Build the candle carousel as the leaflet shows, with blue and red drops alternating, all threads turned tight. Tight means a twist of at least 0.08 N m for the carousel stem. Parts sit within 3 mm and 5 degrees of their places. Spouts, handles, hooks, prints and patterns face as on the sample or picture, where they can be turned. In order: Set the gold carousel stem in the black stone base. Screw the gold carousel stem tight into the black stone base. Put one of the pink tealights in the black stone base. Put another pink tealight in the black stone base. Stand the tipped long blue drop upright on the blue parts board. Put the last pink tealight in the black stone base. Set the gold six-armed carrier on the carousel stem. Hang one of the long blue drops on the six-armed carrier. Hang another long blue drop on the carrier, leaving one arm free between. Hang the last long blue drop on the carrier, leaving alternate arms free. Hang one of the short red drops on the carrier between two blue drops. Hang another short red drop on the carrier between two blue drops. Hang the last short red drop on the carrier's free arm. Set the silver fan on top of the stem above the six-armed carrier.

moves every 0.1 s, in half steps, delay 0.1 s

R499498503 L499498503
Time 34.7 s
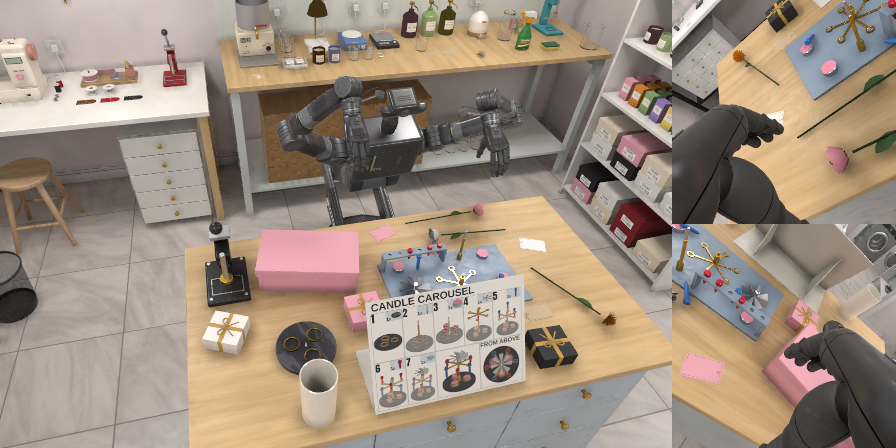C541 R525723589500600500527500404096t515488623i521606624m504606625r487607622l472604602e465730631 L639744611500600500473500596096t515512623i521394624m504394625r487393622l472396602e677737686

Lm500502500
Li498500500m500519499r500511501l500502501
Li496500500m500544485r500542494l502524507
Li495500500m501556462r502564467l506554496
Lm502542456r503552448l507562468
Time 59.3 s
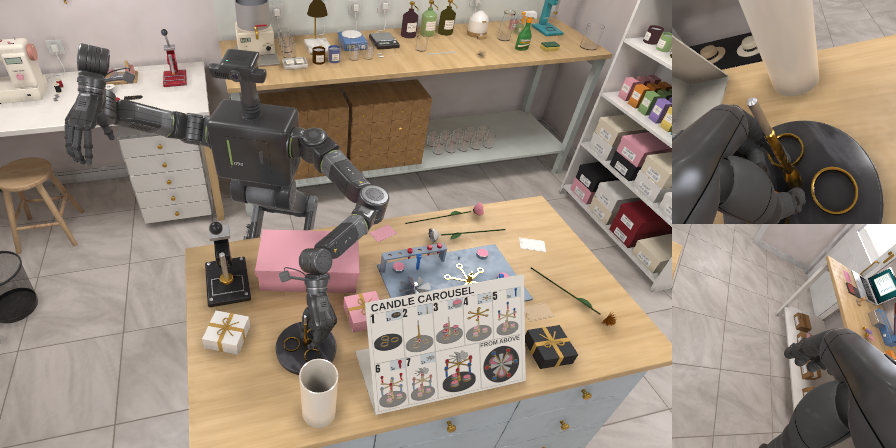C541 R348678527500600500479500402096t515488623i521606624m504606625r487607622l472604602e321686596 L487781450470593478441500581012t515473625i515433625m507458571r490459564l478460558e533740547

L495496507500410500500m500500502l501500501
L494498505500408500500r500501501e409494455
L493498504501410502500m500499502l501500501
L493496504503410501500
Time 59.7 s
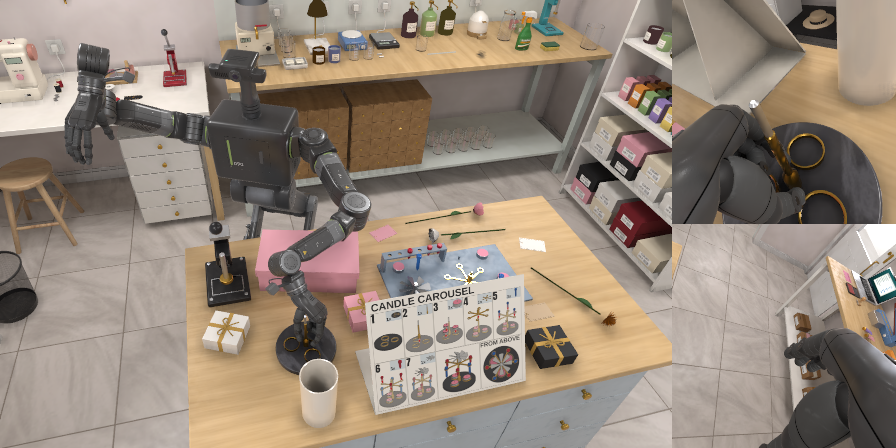C541 R348678527500600500479500402096t515488623i521606624m504606625r487607622l472604602e321686596 L487781450488592463405500530012t515473625i515433625m507458573r490460566l479460559e519740539

L493498504503414501500
L493498504502430499500
L496500505502450499500
L498498505500474500500
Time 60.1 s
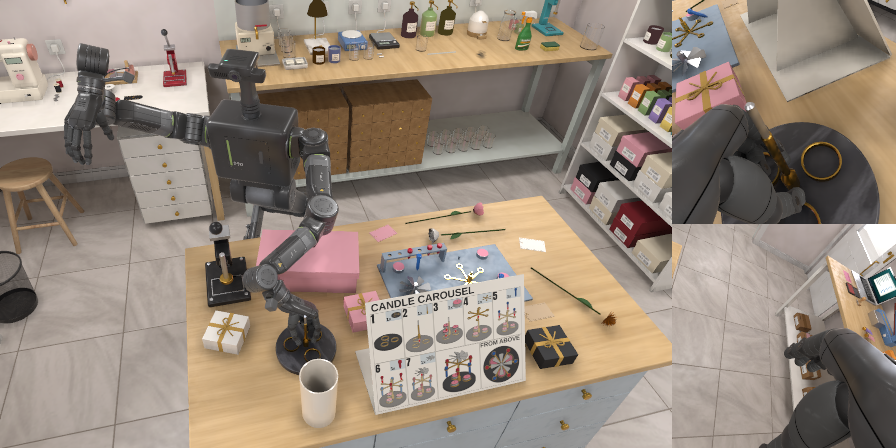C541 R347678527500600500479500402096t515488623i521606624m504606625r487607622l472604602e321686596 L486781450509593464403500476012t515473625i515433625m507457574r490460566l479460559e494738533

hold
hold
L504500503500500500500
hold
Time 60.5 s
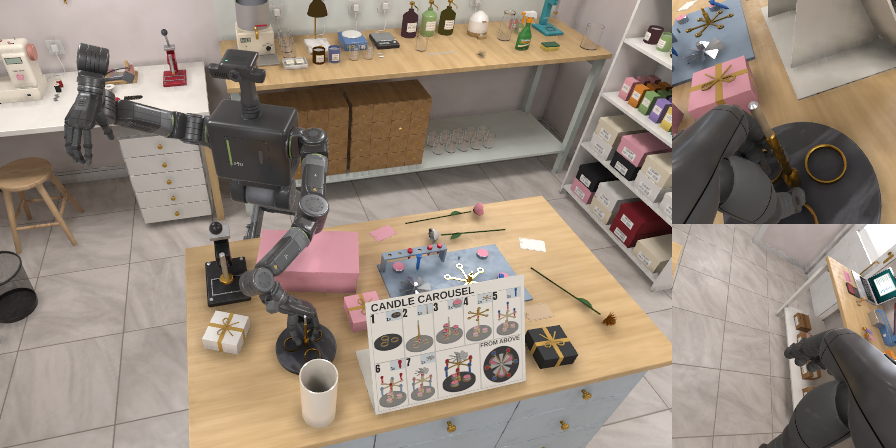C541 R348678527500600500479500402096t515488623i521606624m504606625r487607622l472604602e321686596 L486781451512593464405500469012t515473625i515433625m507457574r490460566l479460559e487737532

Lt500499500i500499501
Lt500494500i500503501
L502500504500498500500i500504500
Lt500494500i500507500
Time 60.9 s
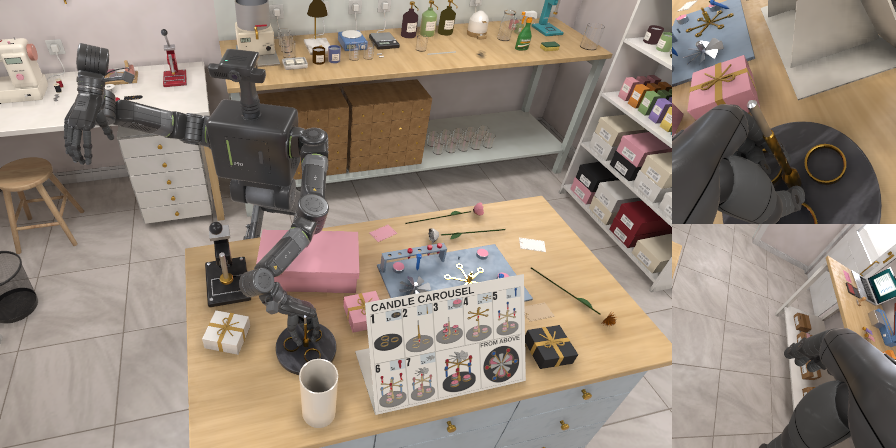C541 R347678527500600500479500402096t515488623i521606624m504606625r487607622l472604602e321686596 L486781451512593464405500469009t515470625i515434626m507457574r490460566l479460559e487737532

L502498504500500500500t500499500i500507500
L502496504500502500500i501506500
L503498505i501507499
L503498505500508500500t500495499i501505499
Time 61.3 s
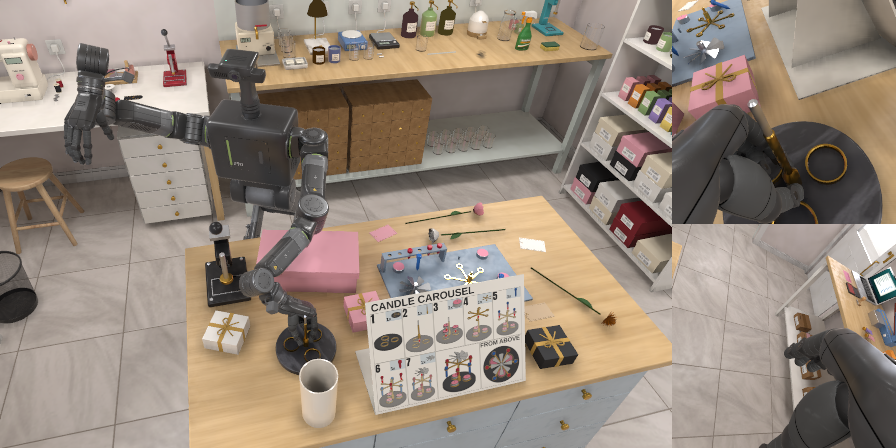C541 R348678527500600500479500402096t515488623i521606624m504606625r487607622l472604602e321686596 L486781451512593464405500469005t515469625i516441626m507457574r490460566l479460559e487737532

L503498505500518500500t501489497i501508497m500500498r500499498l500500499
L503498505500532500500t501484495i502512496m500500497r500500497l500500497
L505496504500546500500t501484495i502512495m500500497
L506496503500554500500m500500497r500500497e588502517
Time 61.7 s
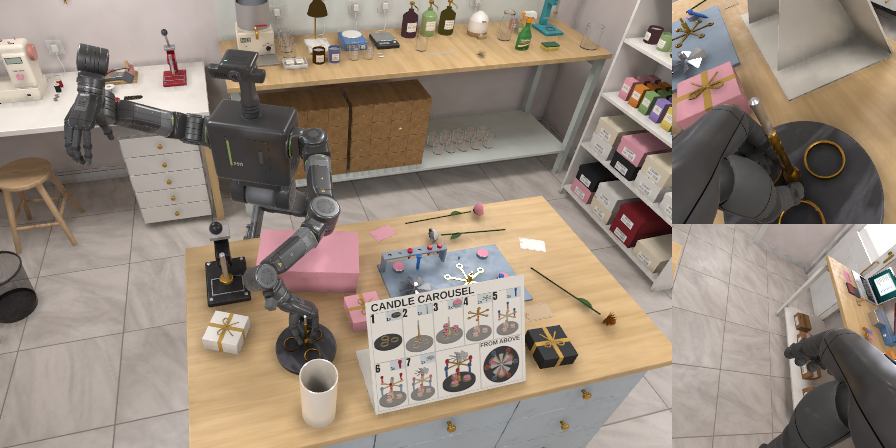C541 R348678527500600500479500402096t515488623i521606624m504606625r487607622l472604602e321686596 L486782451506593463401500485002t516467625i516442626m507457572r490460564l479460557e496739533

L506496503500556500500i502513495m500500497r500500497l501499498
L505494502501556502500m500500497l501499498
L504494500501556502500m500500497r500500497l501499498
L506494499500558500500t499486496m500500497l500500498
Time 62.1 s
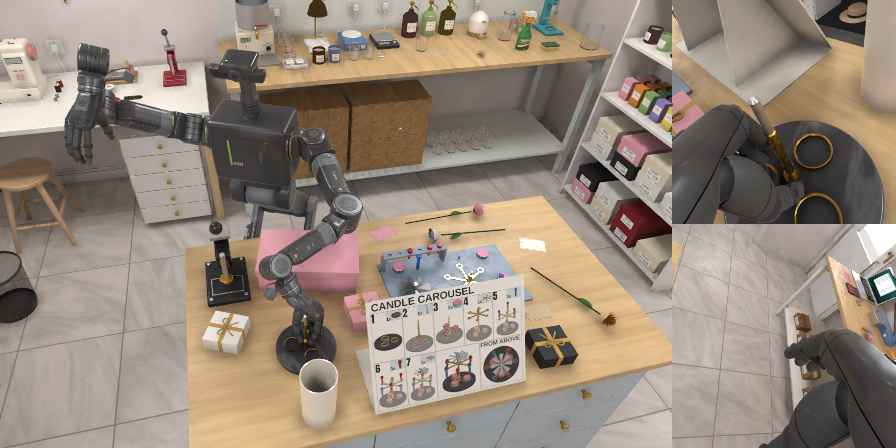C541 R348678527500600500479500402096t515488623i521606624m504606625r487607622l472604602e321686596 L487782451491593464403500525002t517467625i516442625m507457568r490460561l479460555e513740537

L506494499498558501500m500500497r500499497l500500498
L505494497498556501500e555494528
L505494497498556501500m500500497r500499498l500499498
L505492497500556500500
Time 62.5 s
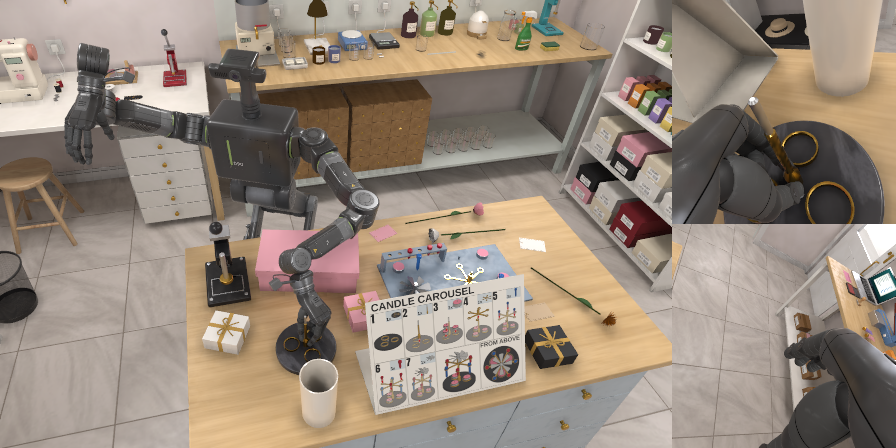C541 R348678527500600500479500402096t515488623i521606624m504606625r487607622l472604602e321686596 L487782451477593470421500561002t516467625i516442625m507456565r490459558l478459553e526740543

L504492495500556500500
L504492495501558502500t500486495m500499499r500499499
L503492496499558503500
L502494495498556501500
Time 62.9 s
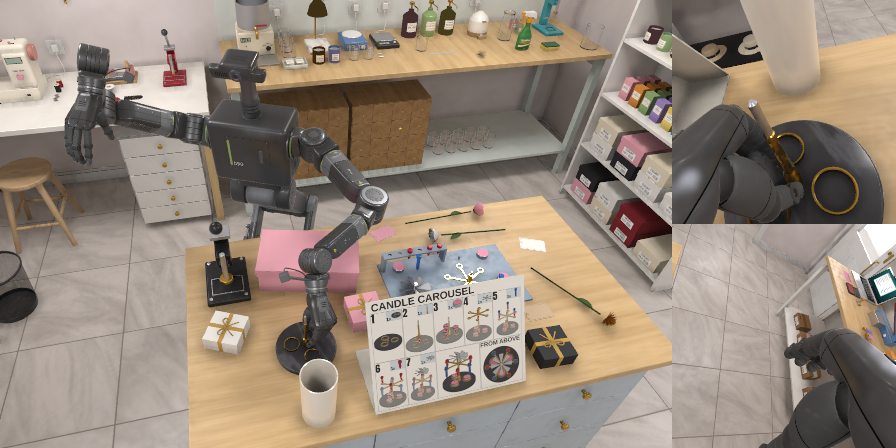C541 R348678527500600500479500402096t515488623i521606624m504606625r487607622l472604602e321686596 L487782450467593483452499588002t516467625i516442625m507456563r490458557l478459551e533740547

L500492496498556501500r500499499
L500494496498556501500
L498494496498556501500
L497494499498556501500
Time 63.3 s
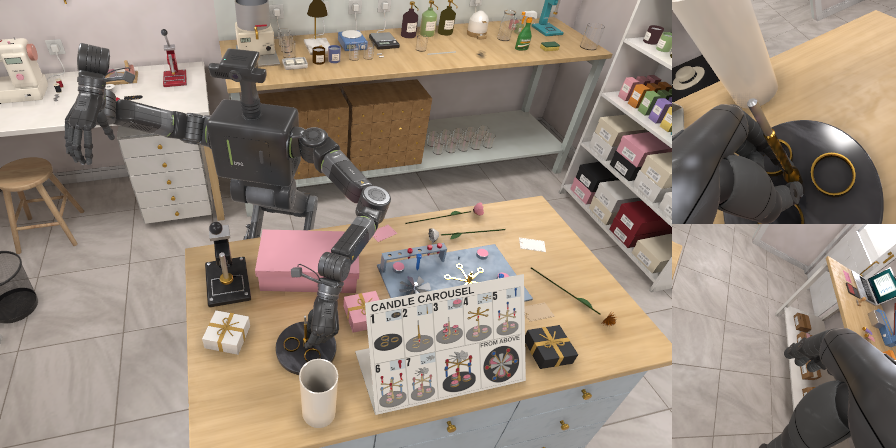C541 R348678527500600500479500402096t515488623i521606624m504606625r487607622l472604602e321686596 L487782450463593497490499599003t515467624i516442625m507455563r490458556l478459551e534741548

L497494499498556501500
L497496499498550501500
L498496501500538500500
L498496501499524498500
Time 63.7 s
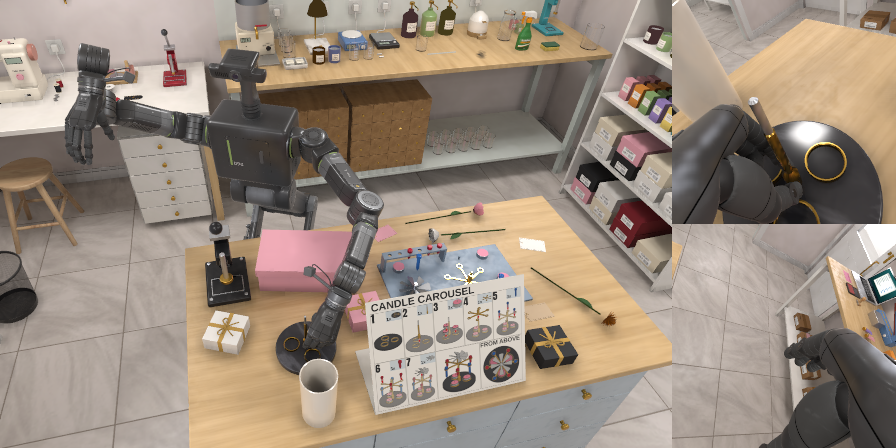C541 R348678527500600500479500402096t515488623i521606624m504606625r487607622l472604602e321686596 L487782449463593510527500596002t515466624i516442626m507455563r490457556l478459551e528742545

hold
hold
L500496504500500500500
hold
L499496503t501491497i501510497
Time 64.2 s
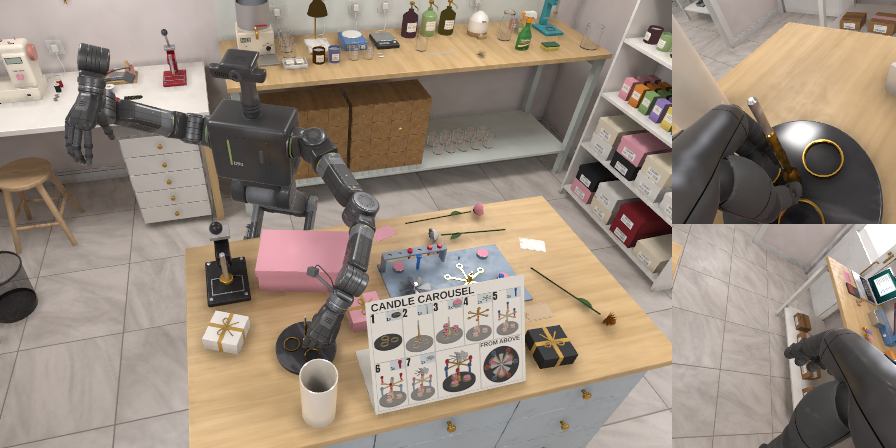C541 R348678527500600500479500402096t515488623i521606624m504606625r487607622l472604602e321686596 L487782449465593513534500594002t515466624i516442626m507455563r490457556l478459551e524742542

Lt500497499i500503499
L499496503500498500500t500501500i500499500
Lt500501500i500499500
L499496503500496500500t500502500i500498500
L499496503500482500500t500502500i500498500e523494513
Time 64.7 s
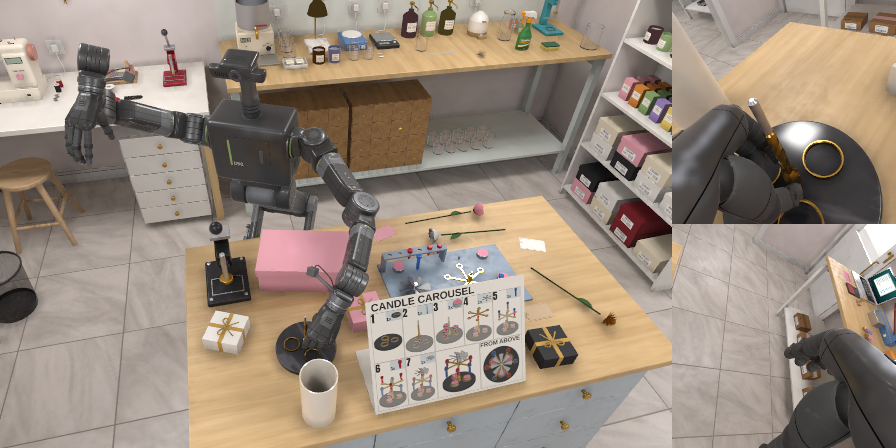C541 R348678527500600500479500402096t515488623i521606624m504606625r487607622l472604602e321686596 L487781449464593512533500595005t514468624i516440626m507455563r490457556l478459551e525742542

L500498504500464500500t500506500i499494500m500500502r500501502l500501501
L501498506500446500500t501505500m500500504r500501504
L500498509500436500500t501502500m500501504l501502505
L498498510500430500500m499501507r500501506l501501504
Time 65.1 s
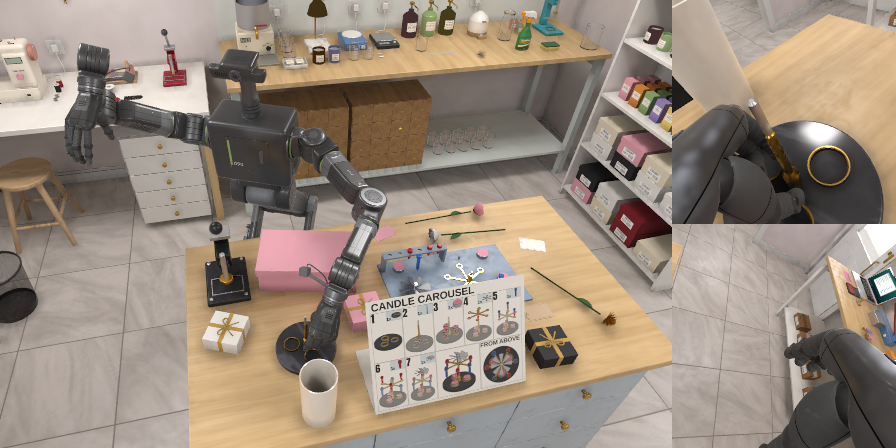C541 R348678527500600500479500402096t515488623i521606624m504606625r487607622l472604602e321686596 L487782450463593502504500600013t515474624i515434626m507456565r490459558l478459552e532741546

L497496508500426500500t500499500m499500505
L497496506500424500500m499499504r500500504l500500502
L497496506498418501500m500500502r500500502
L497496506498414501500m500500502r500500502l500500502
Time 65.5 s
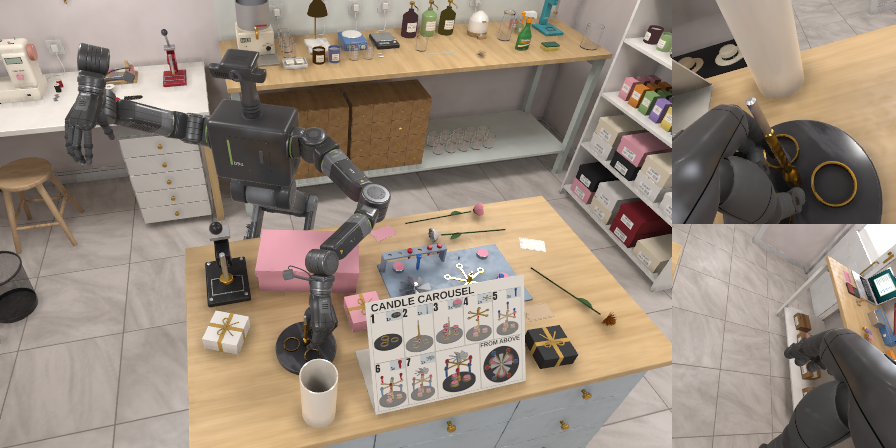C541 R348678527500600500479500402096t515488623i521606624m504606625r487607622l472604602e321686596 L487782450467593483453500588013t515473624i515433626m506456571r490459564l479460557e535739548

L496496505500410500500m500500502
L494496505500410500500m500500502r500500502l500500502
L494498505500410500500m500500502
L494498505502410499500
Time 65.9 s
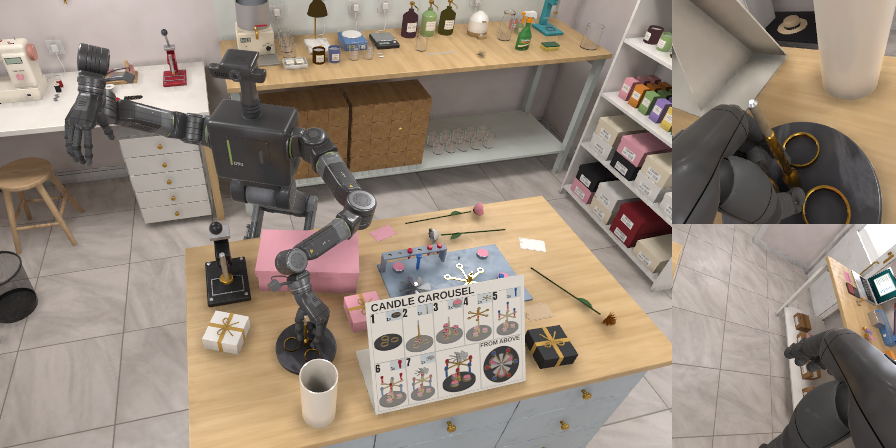C541 R348678527500600500479500402096t515488623i521606624m504606625r487607622l472604602e321686596 L487781450483592466410500544013t515473624i515433626m506457573r490459566l478461559e523740541

L493498504503412501500e380492461
L491498505503418501500e372486467
L494498505500430500500e380482477
L496500505500450500500e397486488
